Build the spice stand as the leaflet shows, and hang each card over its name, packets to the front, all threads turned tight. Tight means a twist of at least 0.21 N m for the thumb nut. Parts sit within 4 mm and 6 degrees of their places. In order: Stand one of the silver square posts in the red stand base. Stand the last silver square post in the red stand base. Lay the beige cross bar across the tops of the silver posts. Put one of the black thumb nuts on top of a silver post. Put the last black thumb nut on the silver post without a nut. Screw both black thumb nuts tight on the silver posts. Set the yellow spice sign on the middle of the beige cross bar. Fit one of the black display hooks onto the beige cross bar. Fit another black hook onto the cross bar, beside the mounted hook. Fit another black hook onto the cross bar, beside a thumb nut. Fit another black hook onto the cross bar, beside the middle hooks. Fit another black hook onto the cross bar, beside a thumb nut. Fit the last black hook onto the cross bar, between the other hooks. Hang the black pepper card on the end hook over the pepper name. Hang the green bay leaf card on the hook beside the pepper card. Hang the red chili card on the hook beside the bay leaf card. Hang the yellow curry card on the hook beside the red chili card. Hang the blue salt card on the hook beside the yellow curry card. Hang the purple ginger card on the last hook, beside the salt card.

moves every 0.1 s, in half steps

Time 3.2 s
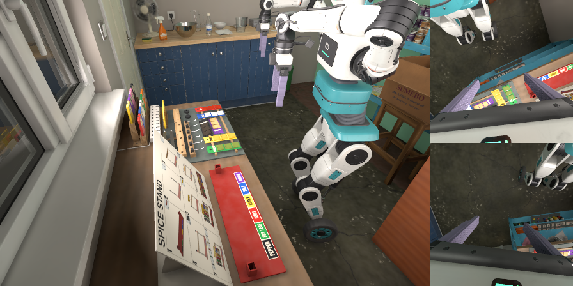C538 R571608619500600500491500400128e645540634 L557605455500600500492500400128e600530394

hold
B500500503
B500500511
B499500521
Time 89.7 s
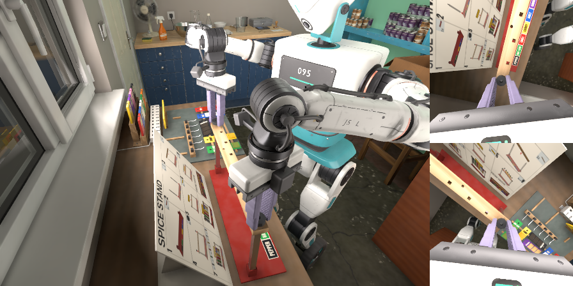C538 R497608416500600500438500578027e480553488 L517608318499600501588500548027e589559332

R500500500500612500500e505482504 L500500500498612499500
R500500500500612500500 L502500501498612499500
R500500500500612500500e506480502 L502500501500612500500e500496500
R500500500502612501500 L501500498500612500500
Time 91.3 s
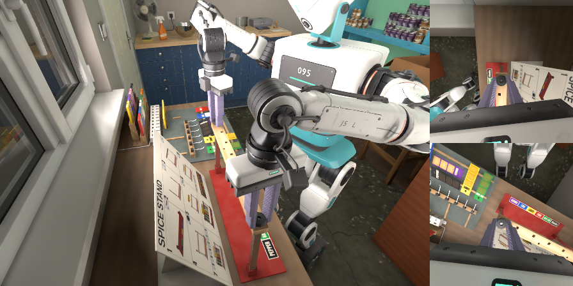C538 R497608415500600499542499409027e487535491 L517608318501600500403501474027e588560332

R501500502502612501500e518472497 L501500498498612499500
R499500502502612499500 L501500498498614499500
R499500502502612499500e522470496 L500500500500614500500
R502500501502612499500 L500500500500612500500
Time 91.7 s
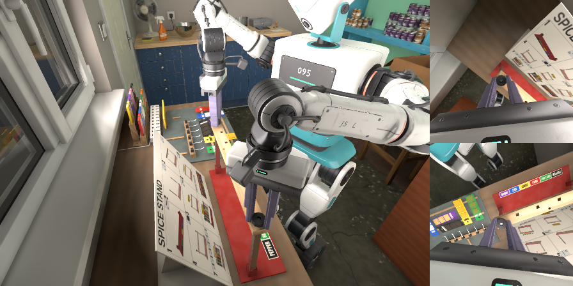C538 R496608415500600499460499408027e491529490 L517608318500600500417500555027e588560332

R502500501502612501500 L500500500500612500500e506498500
R502500501502604501500 L500500500500604500500
R502500501501566498500 L500500500500566500500
R500500500501524498511 L500500500500524500511
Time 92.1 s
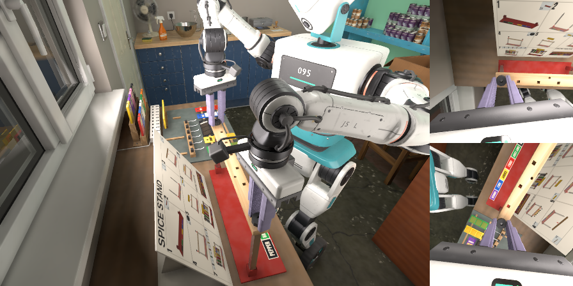C538 R497608415499600499415499447027e495524489 L517608318500600500463500593027e589560332

hold
R502500501
hold
hold
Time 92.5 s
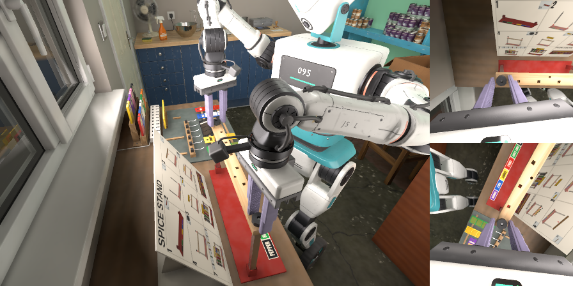C538 R497608416500600499415499448038e495524489 L517608318500600500464500593038e589560332

R500500500500500500500
R500500500500494500500e504496499 L500500500500492500500
R500500500500460500500e496506501 L500500500500454500500
R500500500500424500500 L500498500500412500500
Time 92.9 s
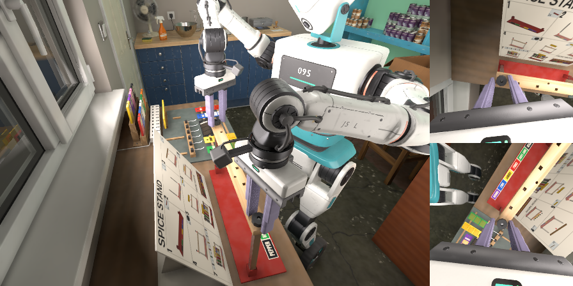C538 R497608416500600499427500431038e495524489 L518608317500600500442500582038e589560332

R498500499500406500500 L500500500500392500500
R498500499500404500500e480524503 L500502500500388500500e499494502
R500500500500404500500 L500500500500388500500
R500500500500404500500 L500498500500386500500
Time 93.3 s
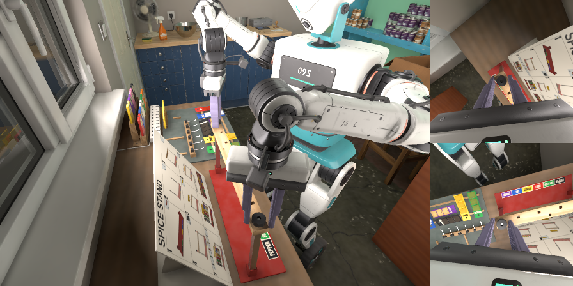C538 R497608416500600499482499402038e490530490 L517608317500600500403500522038e589560332

R500500500500404500500e485522500 L500500500500386500500
R500500500500404500500 L500500500500388500500
R500500500500404500500 L500500500500388500500e498496501
R500502500500404500500 L500500500500388500500
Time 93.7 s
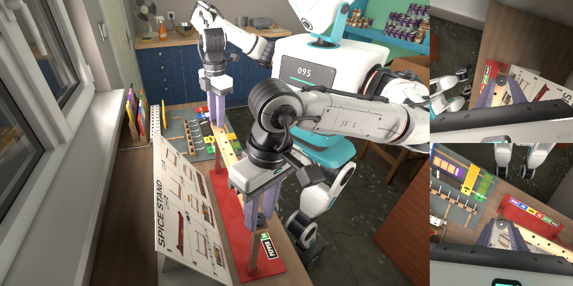C538 R497608416501600499560499420038e487536490 L517608317501600500426500433038e588560332

R500500500500404500500e490516497 L499500502500388500500
R500500500500404500500 L502500501500388500500
R500500500500404500500 L502500501500388500500e502496501
R500500500500404500500 L500500500500388500500
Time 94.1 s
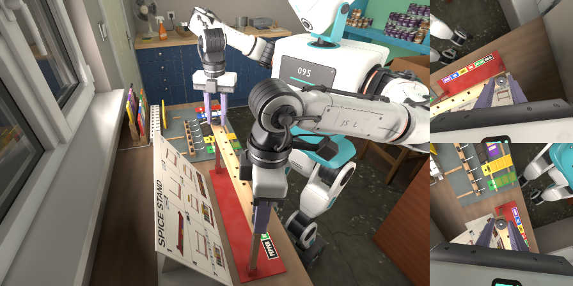C538 R497608416501600500598499479038e485540490 L518608318501600500501500400038e589559332

R500500500500404500500e493514496 L498500499500388500500
R500500500500404500500 L500500500502388501500
R500500500500404500500 L500500500502388501500
R500502500500404500500e495516496 L500500500500388500500e504496499
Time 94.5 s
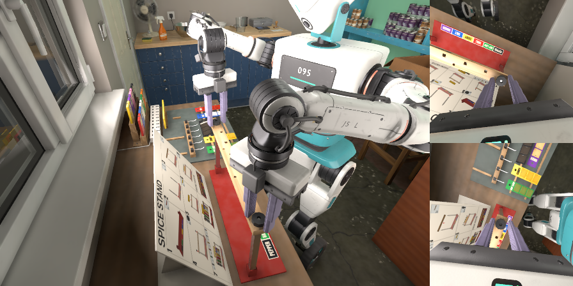C538 R497608416501600500591499542038e483544489 L517608318500600501568501426038e589560332

R498500499499406502500 L500500500500388500500
R500498500499404502500 L500500500500388500500
R500500500500404500500e494514498 L500500500500388500500
R500502500500404500500 L499500502500388500500
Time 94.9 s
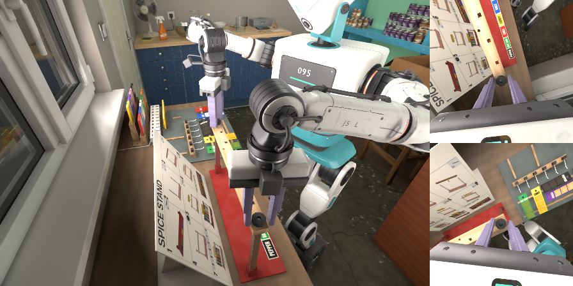C538 R497608416500600501541500591038e482547488 L517608318500600501600500502038e589559332

R500500500500404500500 L500500500499386502500e505494497
R500500500500404500500 L500500500499386502500
R500500500500404500500e497512497 L500498500500388500500
R500500500500410500500 L500500500500396500500
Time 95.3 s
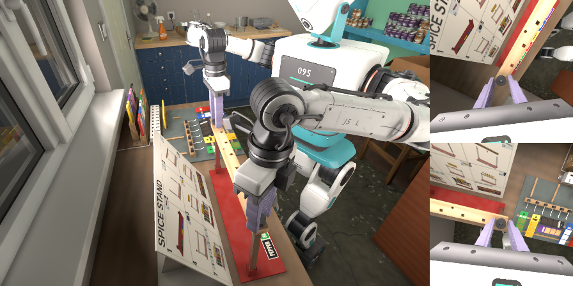C538 R497608416499600500462499593038e480551488 L517608318500600500557500582038e589558332

R500500500500444500500 L500500500500434500500
R500500500500482500462 L500502500500476500462
R500500500500498500500 L500502500
hold
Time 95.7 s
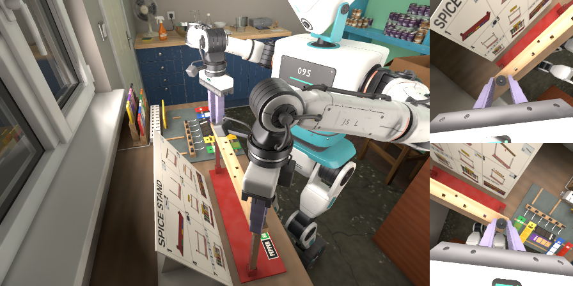C538 R497608416499600500447499585027e480552488 L517608318500600499540501592035e589559332

hold
hold
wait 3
R500500500500542500504 L500500500500550500504e500494500
R500500500500584500500 L500500500500598500500
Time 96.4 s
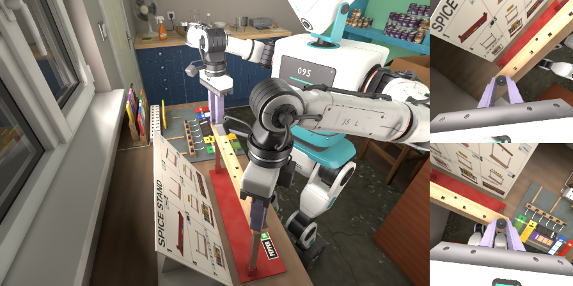C538 R497608416500600500458500591027e480551488 L517608318500600499553501585027e589558332

R500500500500598500500e506482502 L500500500500616500500
R500500500500600500500 L500500500500616500500
R500500500500600500500 L502500501501618498500
R500500500500600500500e508480502 L502500501501618498500e498498501
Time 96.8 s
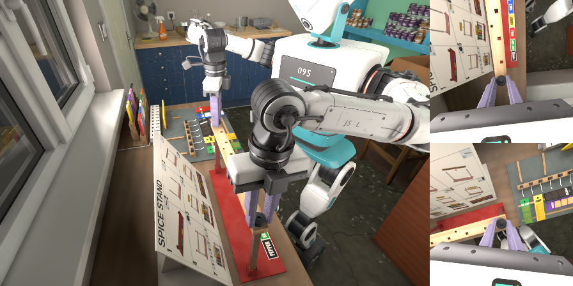C538 R497608416500600500522500597027e481549488 L517608318499600500597501525027e590559332

R500500500500600500500 L502500501501618498500
R500500500500600500500 L502500501501616498500
R499500502500600500500e508482502 L502500501499616498500
R499500502502600501500 L502500499499618498500
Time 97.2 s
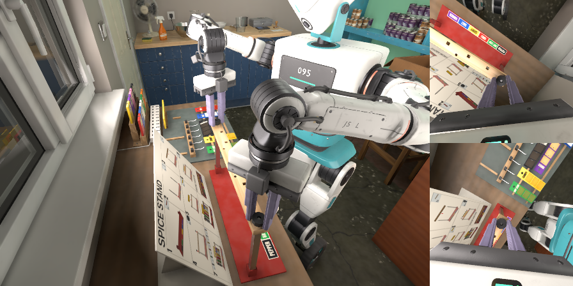C538 R497608415501600500588499548027e483544489 L517608318499600501574501433027e589560332

R500500500502600501500 L502500499499618498500e497496503
R500500500500600500500 L501500498498618499500
R499500502500600500500e512478503 L501500498498618499500
R499500502502600501500 L501500498498616499500
